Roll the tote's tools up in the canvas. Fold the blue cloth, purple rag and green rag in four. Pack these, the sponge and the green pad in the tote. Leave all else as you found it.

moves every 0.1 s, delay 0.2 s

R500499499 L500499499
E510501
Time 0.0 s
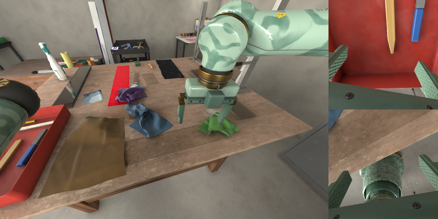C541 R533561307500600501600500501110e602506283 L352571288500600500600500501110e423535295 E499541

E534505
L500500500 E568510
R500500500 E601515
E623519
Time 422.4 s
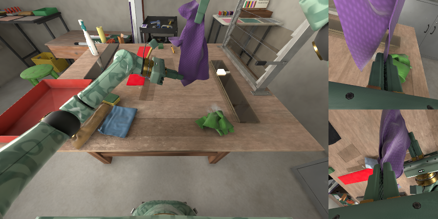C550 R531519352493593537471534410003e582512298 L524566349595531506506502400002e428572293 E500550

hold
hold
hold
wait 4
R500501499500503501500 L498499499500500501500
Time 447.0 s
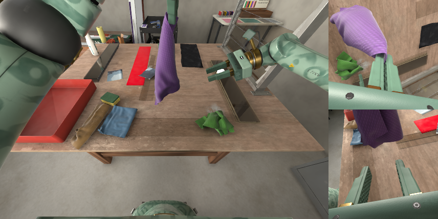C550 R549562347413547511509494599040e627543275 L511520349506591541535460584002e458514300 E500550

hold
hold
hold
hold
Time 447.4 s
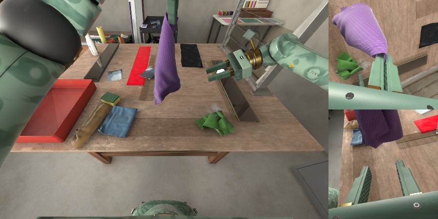C550 R549562347413547511509494599040e627543275 L511520349506591541535460584002e458514300 E500550

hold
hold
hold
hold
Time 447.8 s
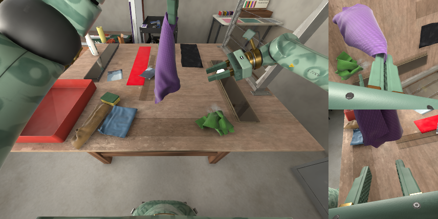C550 R549562347413547511509494599040e627543275 L511520349506591541535460584002e458514300 E500550

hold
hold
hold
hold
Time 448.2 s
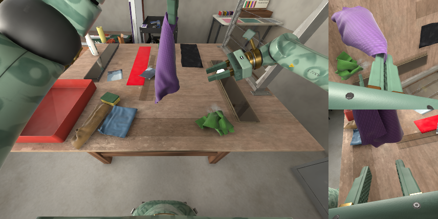C550 R549562347413547511509494599040e627543275 L511520349506591541535460584002e458514300 E500550

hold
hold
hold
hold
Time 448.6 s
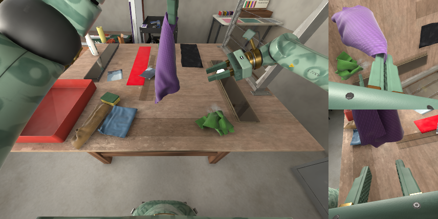C550 R549562347413547511509494599040e627543275 L511520349506591541535460584002e458514300 E500550

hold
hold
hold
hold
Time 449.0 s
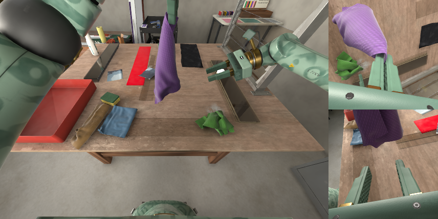C550 R549562347413547511509494599040e627543275 L511520349506591541535460584002e458514300 E500550

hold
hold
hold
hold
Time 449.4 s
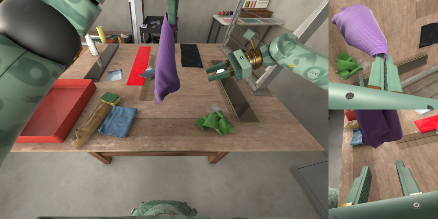C550 R549562347413547511509494599040e627543275 L511520349506591541535460584002e458514300 E500550

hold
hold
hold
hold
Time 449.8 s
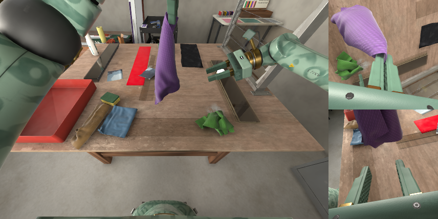C550 R549562347413547511509494599040e627543275 L511520349506591541535460584002e458514300 E500550

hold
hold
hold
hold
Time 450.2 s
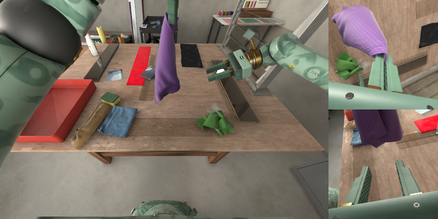C550 R549562347413547511509494599040e627543275 L511520349506591541535460584002e458514300 E500550

R501500499e500505499 L500499499500497498500
R502500499e500506499 L501500499500492496500
R503500499e500506499 L502501500499488494500
R504499500e500505499 L502501501499485492500
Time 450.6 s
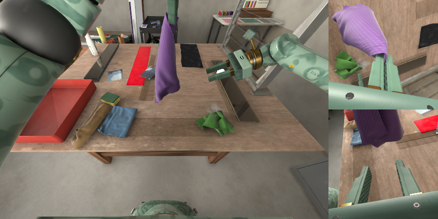C550 R550562347413547511509494599040e627543275 L511520349507591541532459586002e458514300 E500550

R504500500e500505499 L503501501499483491500
R504500499e500505499 L503500501499482491500
R505500499e500505499 L503500501499482491500
R505500499e500504499 L503501500499482491500
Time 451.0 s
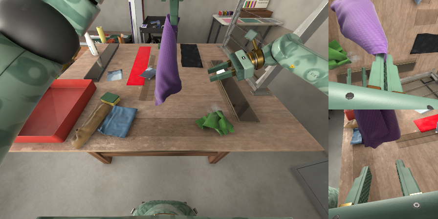C550 R551562347413547511509494599040e627546275 L513521350508591541508458591002e457514300 E500550

R504501500 L503501500499482490500
R504500500 L502501501499483491500
R505500499 L503501501499483491500
R505500499 L503501501499482491500
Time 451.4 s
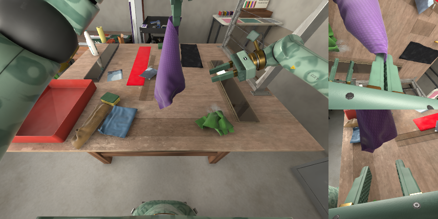C550 R553563347413547511509494599040e627548274 L514522351509590542478461589002e457513300 E500550

R505500499 L503501501499482491500
R504500499 L503501501499482491500
R505501499 L504501501499483491500
R505501500 L504502501499483491500
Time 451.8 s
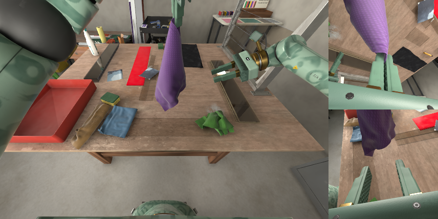C550 R556563347413547511509494599040e627548273 L515522351509590543452467581002e457512299 E500550

R505500500e500505499 L504502501499483490500
R505500499e500507499 L503502501499483490500
R506501499 L503502501498483490500
R506501499 L504502501498483490500
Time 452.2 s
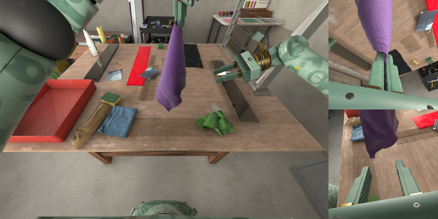C550 R558563347413547511509494599040e627548273 L517523352511589544429476566002e457512299 E500550

R506501500 L505501501498483490500
R506501500 L505502501498483490500
R506501499 L505502501498483490500
R506501499 L504502501498483490500
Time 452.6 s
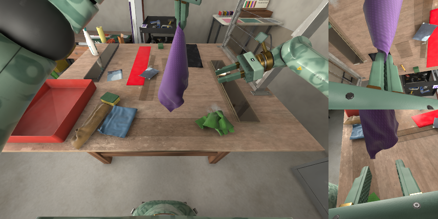C550 R560564347413547511509494599040e628549272 L519524353512589544412489547002e457511299 E500550

R506501499 L504502501498483490500
R506501499 L504503502498483490500
R506501499e500505498 L505503502498483490500
R506501499e499506499 L505502501499483490500
